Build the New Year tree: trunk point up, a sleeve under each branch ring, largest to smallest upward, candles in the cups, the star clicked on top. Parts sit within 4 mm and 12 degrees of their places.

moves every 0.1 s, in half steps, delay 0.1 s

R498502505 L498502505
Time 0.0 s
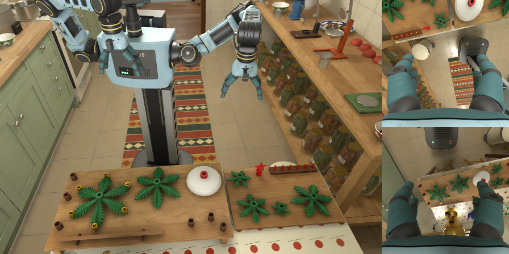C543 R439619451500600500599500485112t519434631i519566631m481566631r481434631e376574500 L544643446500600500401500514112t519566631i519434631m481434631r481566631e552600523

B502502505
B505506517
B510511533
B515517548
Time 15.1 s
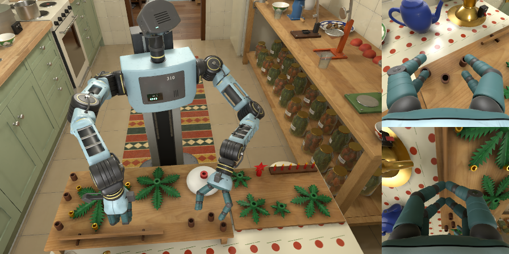C543 R444693354500600500494500600000t519494631i519507631m481507631r481494631e408639422 L513708367464558427410500544069t519543631i519458631m481458631r481542631e564691476

R501562503t500480500i500520500m500521500r500479500
R499568502t500489499
R499566502
R498556504i500502500m500502500r500499500
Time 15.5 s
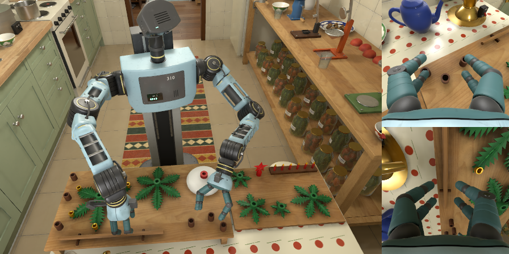C543 R444703354500600500494500600040t519471631i519527631m481527631r481472631e407643421 L513708366464558427410500544069t519543631i519458631m481458631r481542631e564691476

R500542504
R500524504498500499500
hold
R498502504
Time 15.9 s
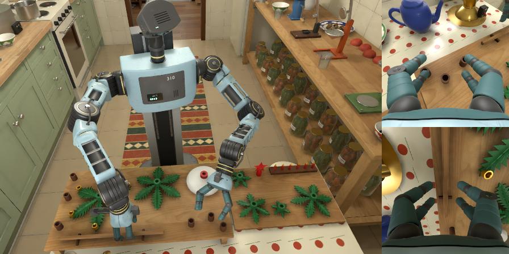C543 R444712354500600500494500600042t519471631i519529631m481530631r481471631e407647421 L513708366464558427410500544069t519543631i519458631m481458631r481542631e564691476

hold
hold
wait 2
R500512504t500504500i500495500m500495500r500505500
R500526504
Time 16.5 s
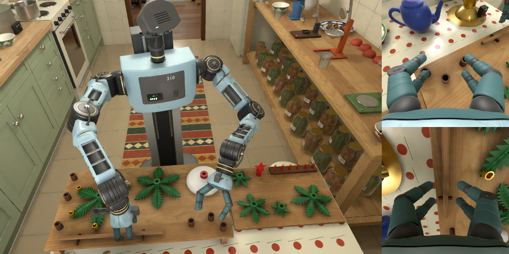C543 R444712354500600500494500600042t519471631i519529631m481529631r481471631e406647421 L513708366464558427410500544069t519543631i519458631m481458631r481542631e564691476

R500538504t500505500i500495500m500494500r500505500
R498538504t500504500i500495500m500494500r500506500
R498528504t500504500i500495500m500494500r500505500
R498516504t500504500i500495500m500494500r500505500
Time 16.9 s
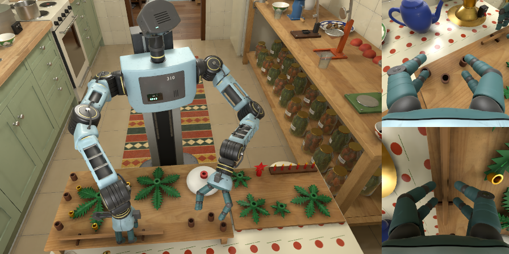C543 R444719354500600500494500600031t519476631i519523631m481523631r481478631e407649420 L513708366464558427410500544069t519543631i519458631m481458631r481542631e564691476

R498506504t500504500i500495500m500494500r500505500
Rt500504500i500495500m500494500r500505500
Rt500504500i500495500m500494500r500505500
Rt500504500i500495500m500494500r500505500
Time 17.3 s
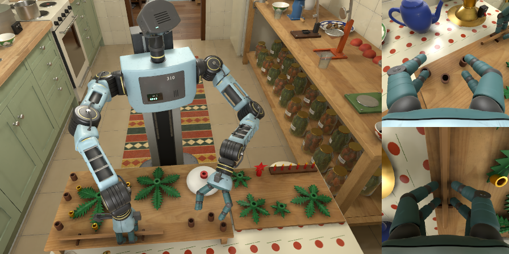C543 R444720354500600500494500600020t519481631i519518631m481516631r481483631e407650420 L513708367464558427410500544069t519543631i519458631m481458631r481542631e564691476

Rt500504500i500495500m500494500r500505500
Rt500504500i500495500m500497500r500503500
Rt500504500i500495500m500500499r500500499
Rt500502500i500499500m500500499
Rt500505498i500491496m500488495r500512495
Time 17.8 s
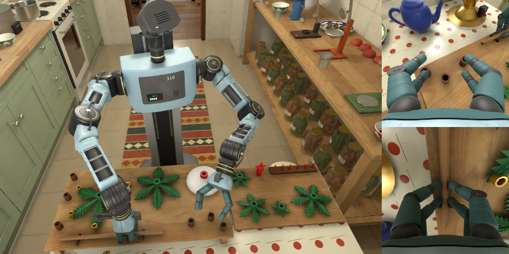C543 R444720354500600500494500600011t519486631i519513632m481513632r481485632e407650420 L513708367464558427410500544069t519543631i519458631m481458631r481542631e564691476

Rt500510495i500482491m500479490r500521491
Rt500515493i500476487m500473487r500526488
Rm500475487
hold
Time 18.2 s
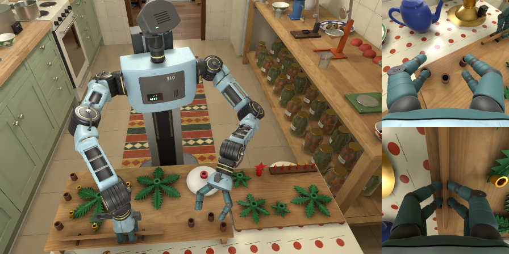C543 R444720354500600500494500600008t519487630i519511631m481511631r481487631e407650420 L513708366464558427410500544069t519543631i519458631m481458631r481542631e564691476

hold
R501494503
R501488503
R500480504
R498474504
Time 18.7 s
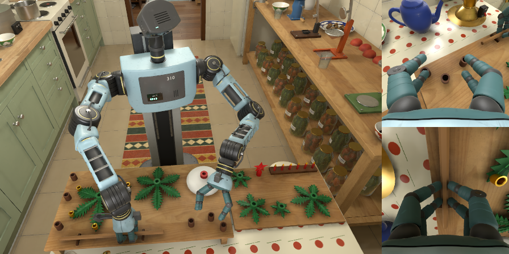C543 R444719354500600500494500600008t519487630i519511631m481511631r481487631e407650420 L513708366464558427410500544069t519543631i519458631m481458631r481542631e564691476

R498460504
R498444504
R498430504
R498420504
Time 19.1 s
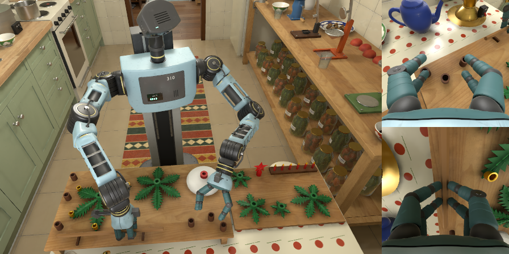C543 R444713354500600500494500600008t519487630i519511631m481511631r481487631e406647421 L513708366464558427410500544069t519543631i519458631m481458631r481542631e564691476

R500418504
R500422504
R501434503
R499452502
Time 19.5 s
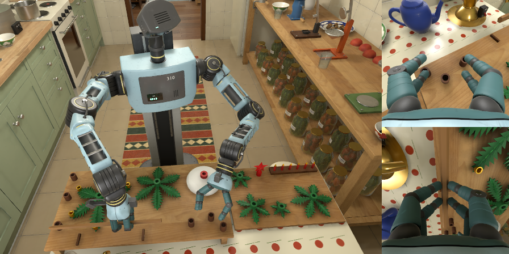C543 R444698354500600500495500600008t519487630i519511631m481511631r481487631e407641422 L513708367464558427410500544069t519543631i519458631m481458631r481542631e564691476

R499470502
hold
hold
hold
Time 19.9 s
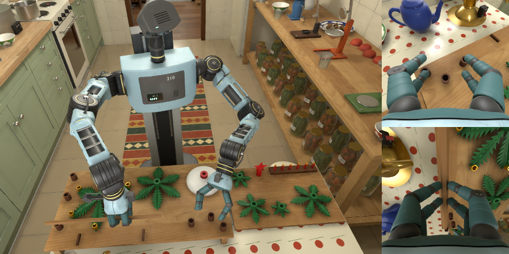C543 R444693354500600500494500600008t519487630i519511631m481511631r481487631e408640422 L513708366464558427410500544069t519543631i519458631m481458631r481542631e564691476

hold
hold
R500498504
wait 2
R502484514504506495500
R507466527510512487500
R517438545518522475500
R525418560525528465500
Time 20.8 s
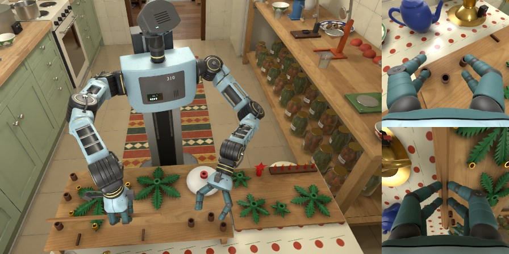C543 R445689357505600503499497600008t519487630i519511631m481511631r481487631e405637423 L513708366464558427410500544069t519543631i519458631m481458631r481542631e564691476

R533402568532534459500e466472513
R541398569535538457500
R549400562540542457500
R557408553543542458500
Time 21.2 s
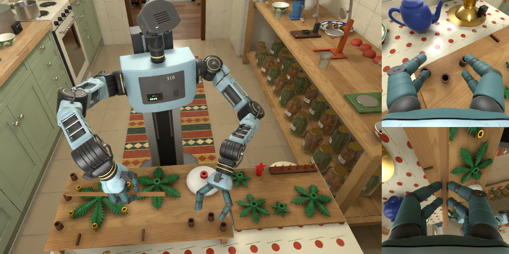C543 R451675366527595515515480597008t519487630i519511631m481511631r481487631e399633425 L513708367464558427410500544069t519543631i519458631m481458631r481542631e564691476

R565418541547542460500
R569430527548540462500
R566448515543536469500
R557464504538530475500
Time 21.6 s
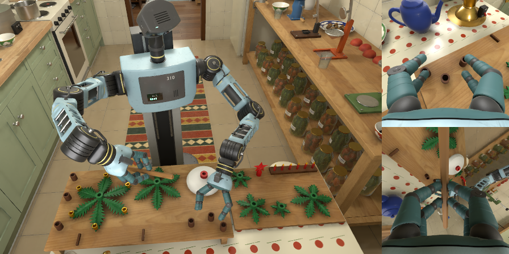C543 R464658374557577529531447579008t519487630i519511630m481511631r481487631e399634425 L513708366464558427410500544069t519543631i519458631m481458631r481542631e564691476

R547478499529522485500
R538484498524516487500
R543484502528520486500
R550482510538526484500
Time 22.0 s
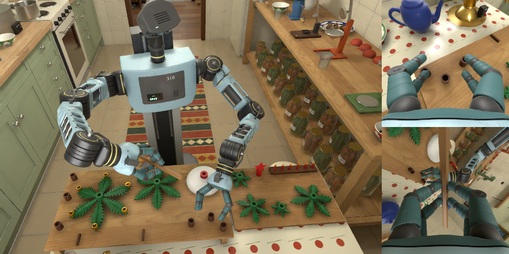C543 R472654374568566533534432565008t519487630i519511630m481511631r481487631e403635424 L513708366464558427410500544069t519543631i519458631m481458631r481542631e564691476

R556476528550532483500
R553476548557534482500i500479489m500478488r500525487
R543474575560534484500
R529474595561532486500e398504522
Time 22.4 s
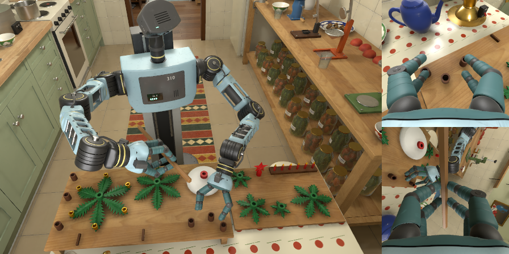C543 R482650378579549536536414537007t519487630i519510630m481510630r481487631e400638423 L513708366464558427410500544069t519543631i519458631m481458631r481542631e564691476

R516476604556528488500
R508480598548522491500t500515493i500480490m500479490
R502486578536516494500
R499492559526510496500
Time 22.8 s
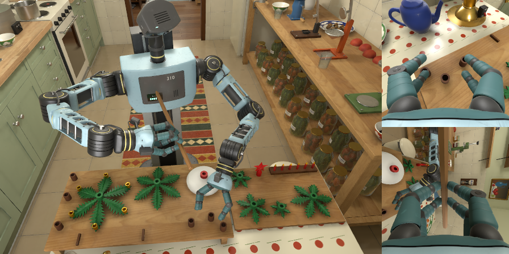C543 R487645394589531534533406499007t519487630i519510630m481510630r481487631e382638427 L513708367464558427410500544069t519543631i519458631m481458631r481542631e564691476

R499496555523508497500
R499496559528510497500
R504500574541514497500
R508508585554518498500
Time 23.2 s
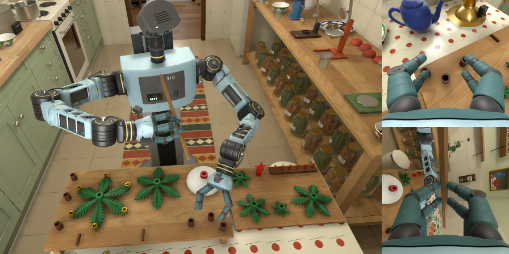C543 R487644404592523532530407481007t519487630i519510630m481510630r481487631e374639431 L513708366464558427410500544069t519543631i519458631m481458631r481542631e564691476

R514522579564520499500
R518534561568522500500
R524546539570522501500
R528556521570520501500
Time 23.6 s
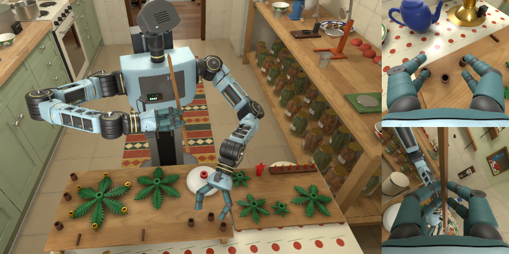C543 R489647417596512526525420445007t519487630i519510630m481510630r481487631e367642435 L513708367464558427410500544069t519543631i519458631m481458631r481542631e564691476

R533568504570518501500i500481491r500526486
R537576491570518501500
R539584476569518503500
R542588466568516505500
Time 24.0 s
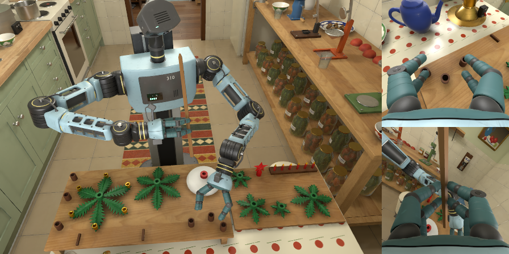C543 R495658418598503517517452414007t519487630i519510630m481510630r481487631e368650432 L513708367464558427410500544069t519543631i519458631m481458631r481542631e564691476

R546592462564516505500
R549588465556514503500
R544568476539510502500
R534546489522506501500
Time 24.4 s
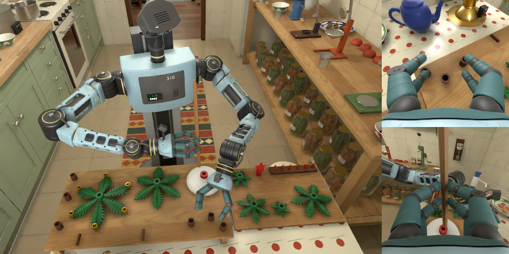C543 R503674412600500508508491401007t519487630i519510630m481510630r481487631e376661428 L513708366464558427410500544069t519543631i519458631m481458631r481542631e564691476

R520522496
R509508500
R502500501
hold
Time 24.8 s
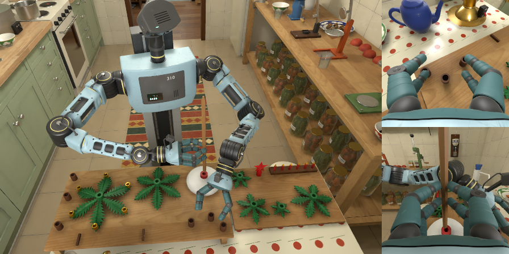C543 R508681410600500506506500400007t519487630i519510630m481510630r481487631e380666426 L513708367464558427410500544069t519543631i519458631m481458631r481542631e564691476

hold
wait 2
R500498500500490500500
R499498497500480500500
R498498495499468502500
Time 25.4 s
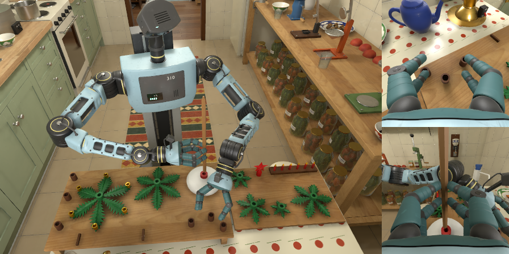C543 R508681410600500507507500400007t519487630i519510630m481510630r481487631e381666426 L513708367464558427410500544069t519543631i519458631m481458631r481542631e564691476

R496498494499462502500
R498498495499464502500
R497498497499472502500
R498498499499482502500t500516492m500480490r500527485
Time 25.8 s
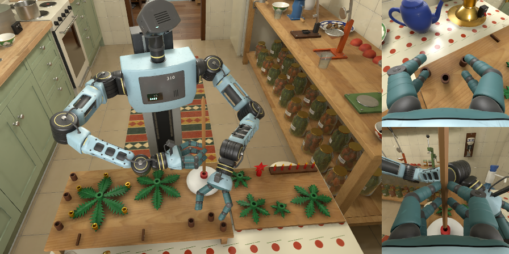C543 R508681409596500528528500404007t519487630i519510630m481510630r481487631e387659423 L513708366464558427410500544069t519543631i519458631m481458631r481542631e564691476

hold
hold
hold
hold
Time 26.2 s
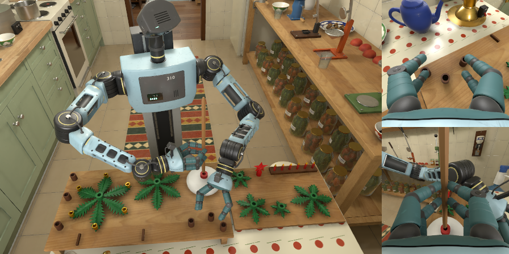C543 R507681409594501535535500406007t519487630i519510630m481510631r481487631e390657422 L513708367464558427410500544069t519543631i519458631m481458631r481542631e564691476

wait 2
R503510503497500501500
R505520504
R505528502
R501530503
R499536502
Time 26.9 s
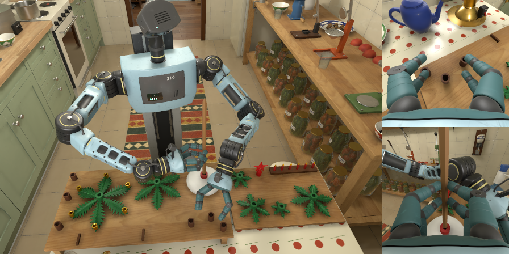C543 R508684409593502535535499407007t519487630i519510630m481510631r481487631e391658422 L513708367464558427410500544069t519543631i519458631m481458631r481542631e564691476

R498544504
R499544502
R499536502
R499520502499500502500
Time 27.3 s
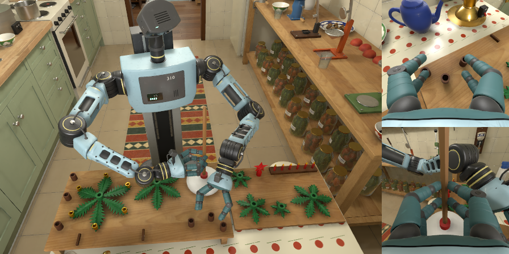C543 R508691409593502535535499406007t519487630i519510630m481510631r481487631e392663422 L513708367464558427410500544069t519543631i519458631m481458631r481542631e564691476

hold
hold
hold
Rt500508496i500490496m500490496r500515493
Rt500501500i500501500m500499500r500499500
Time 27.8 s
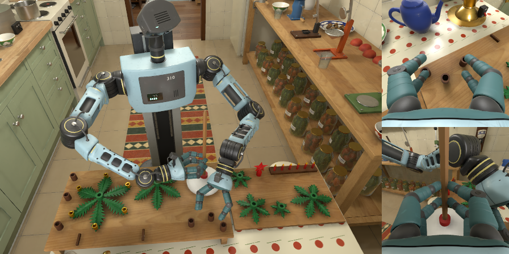C543 R508694409593503535535499406007t519487630i519510630m481510631r481487631e393664422 L513708367464558427410500544069t519543631i519458631m481458631r481542631e564691476

Rt500498500i500502500m500502500r500498500
Rt500496500i500504500m500504500r500496500
Rt500489500i500511500m500513499r500489499
Rt500476500i500525500m500527499r500477499
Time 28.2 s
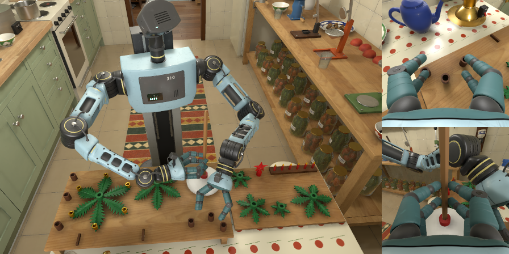C543 R508694409593503535535499406014t519483630i519513630m481513631r481483632e393664422 L513708366464558427410500544069t519543631i519458631m481458631r481542631e564691476

Rt500473501i500529501m500530500r500473500
Rt500481500
Ri500513500m500512500r500489500
hold
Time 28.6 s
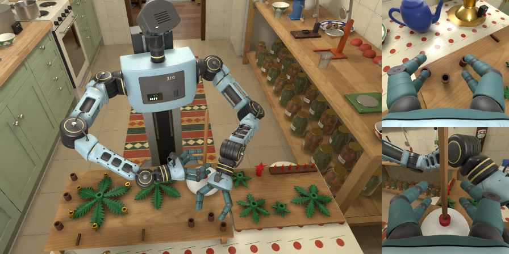C543 R508694409593503535535499406064t519458631i519538631m481539631r481460632e393664422 L513708367464558427410500544069t519543631i519458631m481458631r481542631e564691476

hold
hold
Ri500501500
hold
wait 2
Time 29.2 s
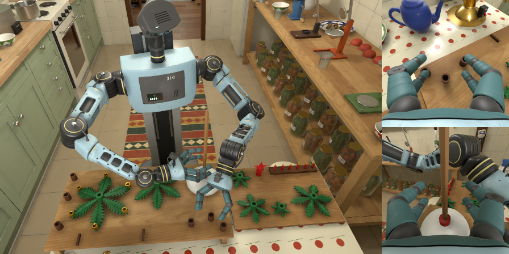C543 R508694409593503535535499406072t519456631i519544631m481544631r481456632e393664422 L513708367464558427410500544069t519543631i519458631m481458631r481542631e564691476

R491498500
R475500493
R453498483500502500500
R432498471501506498500
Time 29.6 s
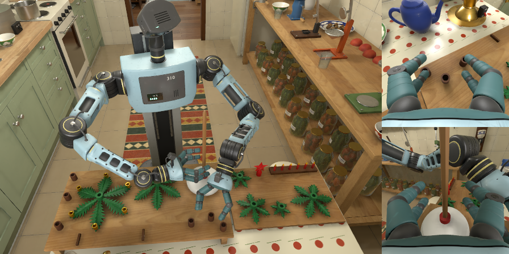C543 R506694408593503535535499406072t519456631i519544631m481544631r481456632e392664422 L513708367464558427410500544069t519543631i519458631m481458631r481542631e564691476

R429494468501510498500
R442492467501514498500
R460492471503516499500
R470490473503518497500
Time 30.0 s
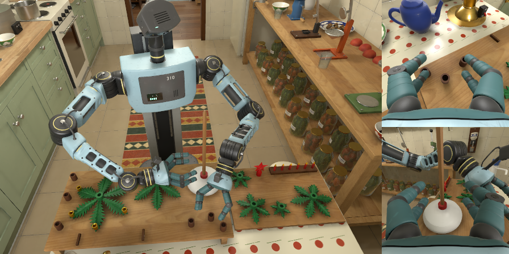C543 R494693402596502529529500404072t519456631i519544631m481544631r481456632e383663424 L513708367464558427410500544069t519543631i519458631m481458631r481542631e564691476

R463488466503526497500
R447484452503538497500e443498529
R428480436506550496500e429496540
R412478427508558497500e421504552
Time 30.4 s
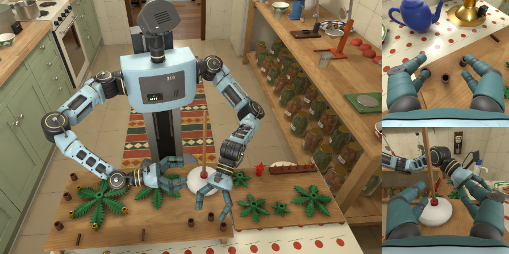C543 R487691394599500511511502401072t519456631i519544631m481544631r481456632e375663428 L513708366464558427410500544069t519543631i519458631m481458631r481542631e564691476

R410482433509558500500
R417488447507548503500
R435494464506536505500
R455496477505524504500
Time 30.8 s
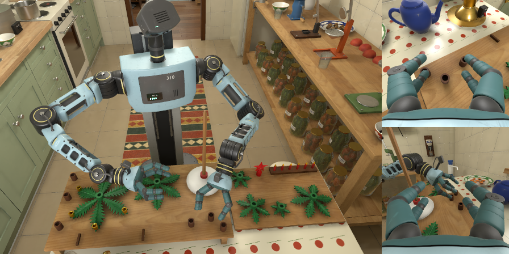C543 R472688381598501478478507403072t519456631i519544631m481544631r481456632e362663437 L513708367464558427410500544069t519543631i519458631m481458631r481542631e564691476

R461498484505520504500
R455498484505522504500
R433500483507530508500
R409502483511538514500
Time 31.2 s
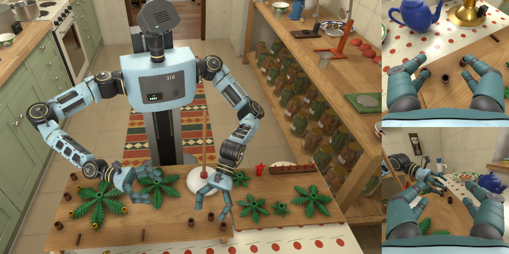C543 R462688377592505462461509408072t519456631i519544631m481544631r481456632e354663445 L513708366464558427410500544069t519543631i519458631m481458631r481542631e564691476

R404506489512538517500
R417506495510532516500
R438506500508524512500
R457506502507516510500
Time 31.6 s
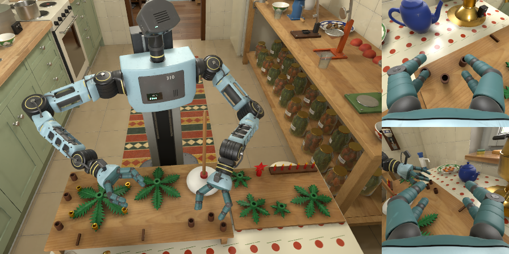C543 R447689375582516446444511418072t519456631i519544631m481544631r481456632e348662454 L513708367464558427410500544069t519543631i519458631m481458631r481542631e564691476

R463504505505512509500
R462504507506512511500
R457504511508514512500
R449508516509516513500
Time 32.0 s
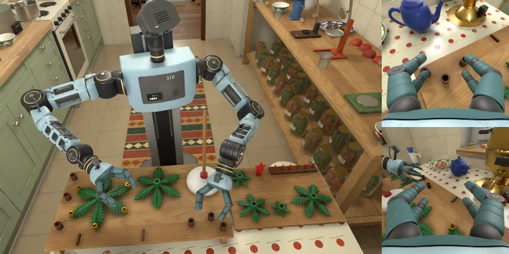C543 R439690375576523439436510424072t519456631i519544631m481544631r481456632e345660460 L513708366464558427410500544069t519543631i519458631m481458631r481542631e563691476

R427514530516522523500e477516569 Le499500497
R408520542522526530500e475528588
R408520553523524530500e479536594
R425522554522520528500e486532579
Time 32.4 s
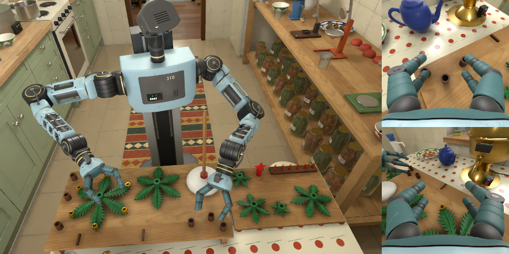C543 R425693379562538432424507435072t519456631i519544631m481544631r481456632e341661471 L513708366464558427410500544069t519543631i519458631m481458631r481542631e564691476

R448516538515514520500
R462514525510510516500
R467518520509510515500
R470526517509510513500
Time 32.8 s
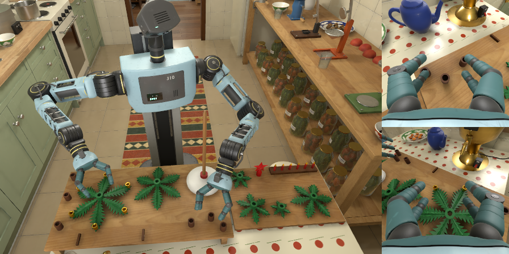C543 R415697386551551431419503442072t519456631i519544631m481544631r481456632e339665483 L513708366464558427410500544069t519543631i519458631m481458631r481542631e564691476

R481532509508508510500
R493532501506504507500
R499522497
R501510498
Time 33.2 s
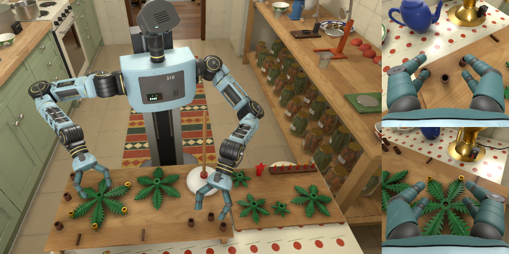C543 R412703387545557431416500445072t519456631i519544631m481544631r481456632e339665484 L513708367464558427410500544069t519543631i519458631m481458631r481542631e564691476

hold
hold
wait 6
R502498501
hold
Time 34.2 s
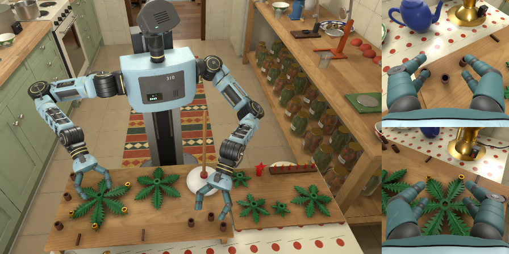C543 R412704386545557431416500445072t519456631i519544631m481544631r481456632e339665484 L513708366464558427410500544069t519543631i519458631m481458631r481542631e564691476

hold
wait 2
Re501488494
Re501476489
Re499466488
